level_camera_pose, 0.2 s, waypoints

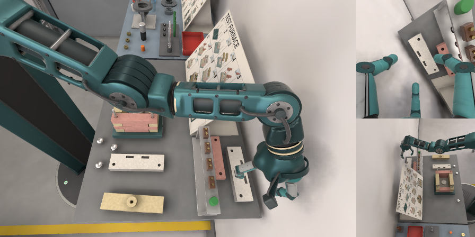R 245 457 122, 12 99 0, -52 7 85, 86, tips 0 -51 153, 45 26 152, -44 26 153. Base. Camera 605, 4 85 53, 100 -5 0
R561614280512599500448507585086t500500500i500500500m500500500 B500500500

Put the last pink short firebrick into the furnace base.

R561620280512599500448507585087m499500500
